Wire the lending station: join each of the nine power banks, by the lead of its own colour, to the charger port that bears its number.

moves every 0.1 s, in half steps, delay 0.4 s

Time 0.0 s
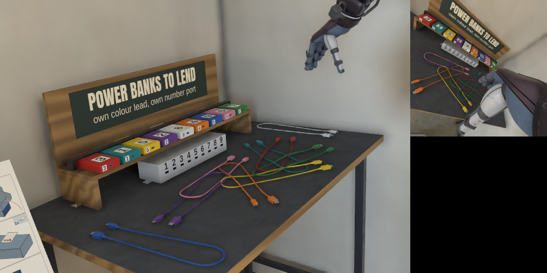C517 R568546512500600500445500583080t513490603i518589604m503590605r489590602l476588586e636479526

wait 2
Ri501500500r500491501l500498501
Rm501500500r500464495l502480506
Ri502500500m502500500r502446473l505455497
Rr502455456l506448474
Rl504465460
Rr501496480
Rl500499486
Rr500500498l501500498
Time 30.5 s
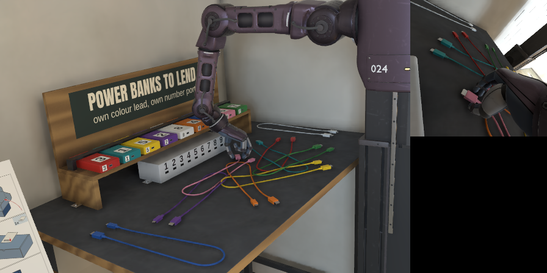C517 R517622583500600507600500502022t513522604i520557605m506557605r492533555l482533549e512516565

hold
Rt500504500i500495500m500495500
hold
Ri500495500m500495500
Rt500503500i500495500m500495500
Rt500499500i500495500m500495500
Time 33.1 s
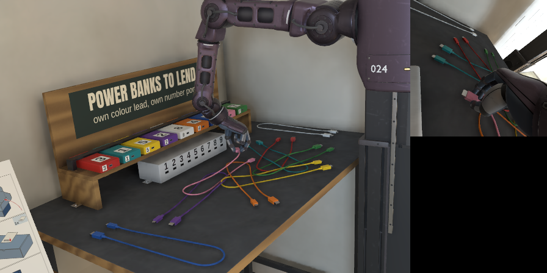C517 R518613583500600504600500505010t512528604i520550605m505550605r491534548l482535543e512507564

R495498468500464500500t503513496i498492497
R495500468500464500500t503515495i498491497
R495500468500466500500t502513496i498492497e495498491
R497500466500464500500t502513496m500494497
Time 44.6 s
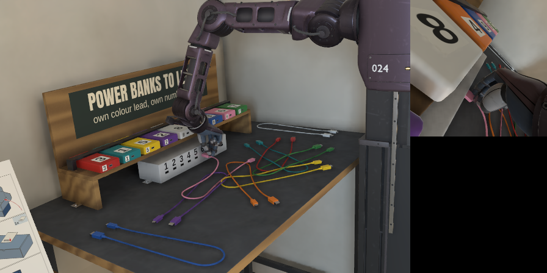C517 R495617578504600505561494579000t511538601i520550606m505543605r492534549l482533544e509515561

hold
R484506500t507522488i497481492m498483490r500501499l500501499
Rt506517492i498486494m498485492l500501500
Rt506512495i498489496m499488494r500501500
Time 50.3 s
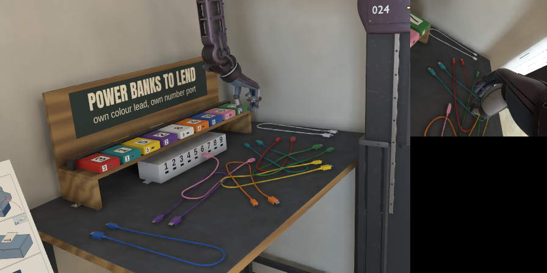C517 R529583575500600500592500539022t513522604i520557605m505556606r492533555l482534549e510474560

R552520512500538500500
R550520512500538500500
R551520514500538498500
R551520514500536498500
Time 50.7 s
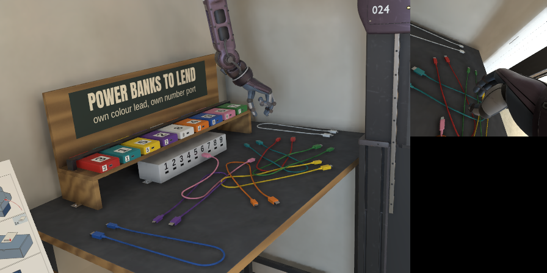C517 R539588578500600500599500512022t513522604i520557605m505556606r492533555l482533550e512479565

R550520512502536500500
R551520514502538500500
R551520514500538500500
R549522515500538500500
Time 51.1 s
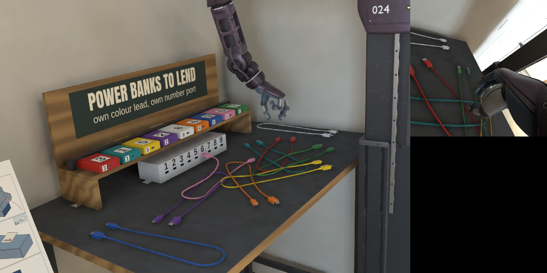C517 R550593582500600500599500484022t513522604i520557605m505556606r492533555l482533550e514486569

R549522515502536502500
R549522515502536502500
R549520515500538500500e526564510
R549520513500538500500e535558519
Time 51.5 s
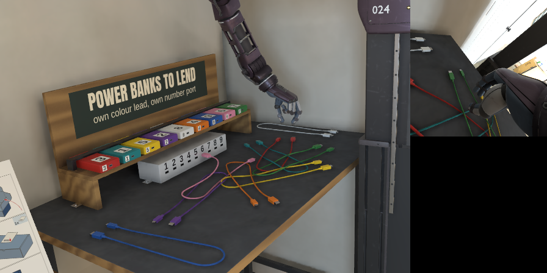C517 R561597585501600500591499458022t513522604i520557605m505556606r492533555l482533550e515498569

R549522513500536502500
R542524512500530502500
R529526506502520500500
R514526500502510500500
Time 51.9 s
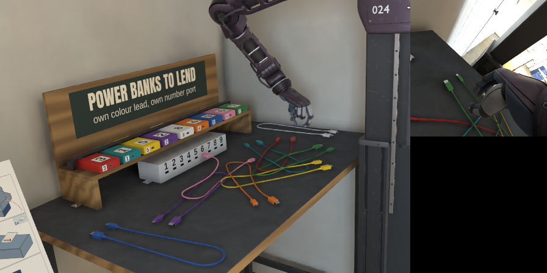C517 R571602589501600500576499435022t513522604i520557605m505556606r492533555l482533550e520511571

R504516497
R500506498500500500500
hold
hold
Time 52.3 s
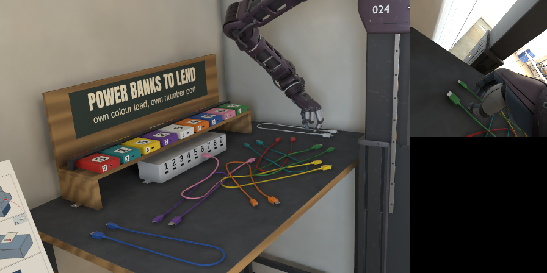C517 R579608591500600500562500421022t513522604i520557605m505556606r492533555l482533550e527520573

R506512501500504500500
R511526504500508500500
R513538504500512500500
R513542504502510500500
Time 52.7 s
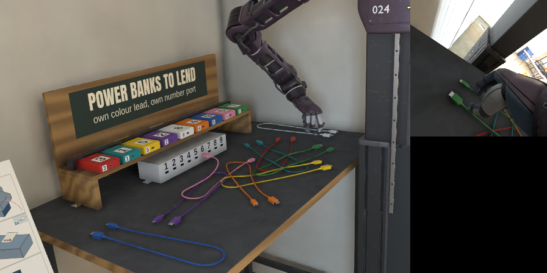C517 R579609591500600500561500421022t513522604i520557605m505556606r492533555l482533550e527521573

R508538501502506500500
R504530499
R500520498
R500514498
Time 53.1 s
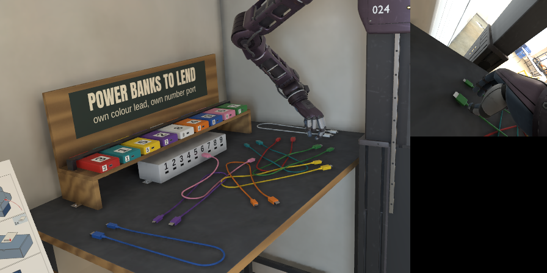C517 R581615593500600500556500417022t513522604i520557605m505556606r492533555l482533550e533528574

hold
hold
hold
Rt500504500i500496500m500495500
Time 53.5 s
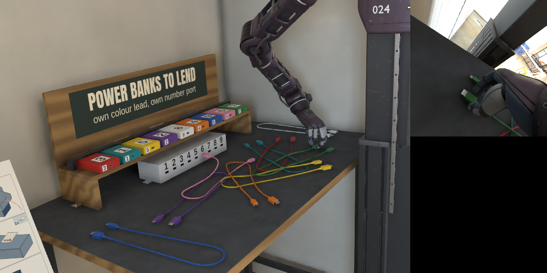C517 R582621593501600500555500417022t513522604i520557605m505556606r492533555l482533550e537532574

hold
Ri500496500m500495500
Rt500503500i500495500m500494500
Rt500499500m500494500
Ri500495500m500500499
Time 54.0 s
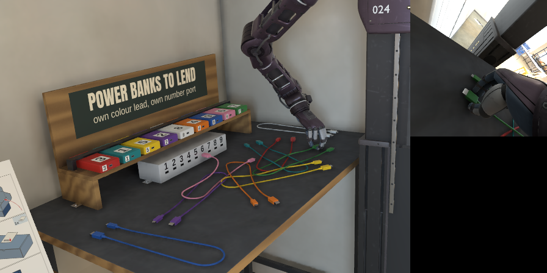C517 R582622593500600500555500417019t513523604i520555605m505554606r492533555l482533550e537532574

Rt500505499i499499499m500498498
Rt501515496i499496498m500495497r500501498l500500498
Rt502523492i498493497m500490496r500500497
Rt502522491i499491496m499489495
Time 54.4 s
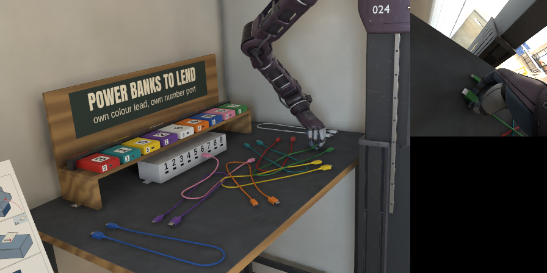C517 R582622593500600500555500417014t513523605i520550605m505549606r492533555l482533550e537532574

Rt502521492i498490496m499488494r500500498l501500498
Rt501513496i499493498m499491496r500500498
Ri498491498m500494498r500500498l501500498
Rt501513496i499492498r500500498l500500498
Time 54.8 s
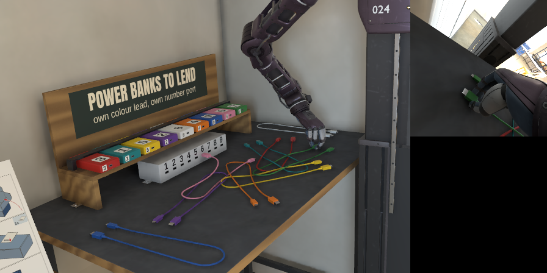C517 R582622593500600500555500417011t513527604i520550605m506550605r492534553l482533548e537532574

Rr500500498
hold
Rm500494497r500500498l500501498
hold
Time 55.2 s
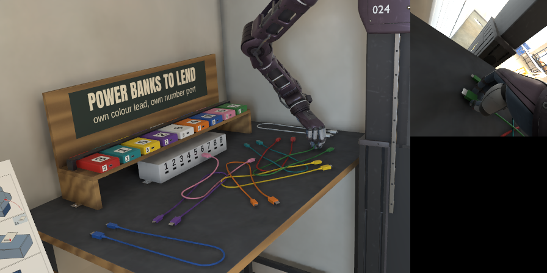C517 R582622593500600500555500417008t513528604i520551606m505547604r492534551l483533546e537532574

hold
Rt501507498i499496499m500497499
Rt500501500i500501500m499500500r500500501l500499501
Rt500498500i500502500m500502500
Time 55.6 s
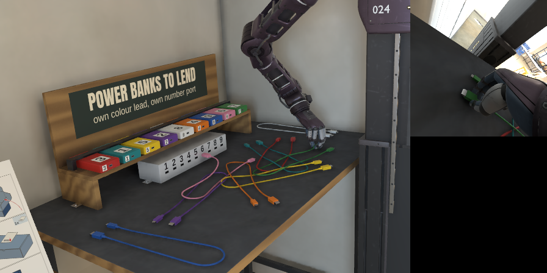C517 R582622593500600500555500417008t513528604i520551606m505547604r492533549l482534544e537532574

Rt500496500i500504500m500505500
Rt500494500i500506500m500509501r500500502l500500501
Rm500510501r500500503l501499502
Rt500498500m500506500l500501503
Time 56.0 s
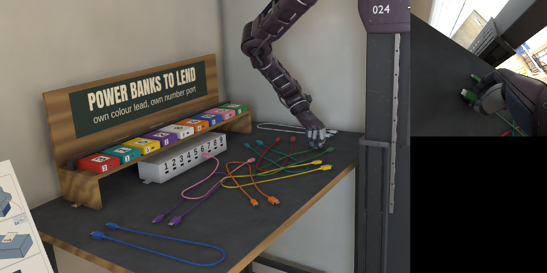C517 R582622593500600500555500417011t513526604i521552606m505548605r492533549l482533544e537532574

Ri499501499m500502500l500500503
Rr500500502
hold
Rl500500501
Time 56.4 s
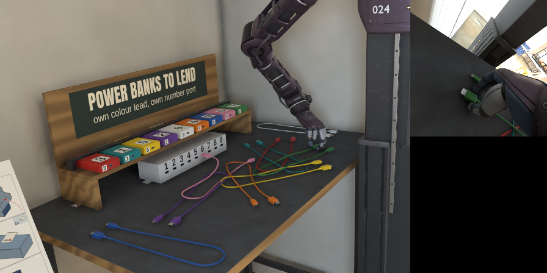C517 R582622593500600500555500417023t513521604i521557606m505557605r492533552l482532546e537532574

Rr500500502l500500502
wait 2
R502498498500498500500
R502496498500496500500
R502496500500490500500
R502498500500488500500
R502500500500490500500
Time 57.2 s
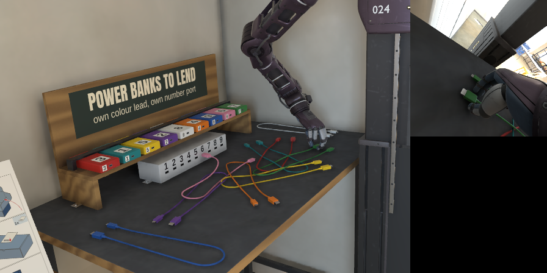C517 R582622593500600500555500417023t513521604i520557605m505557605r492533555l482533550e537532574

R502502500500494500500
R502502498500496502500
hold
hold
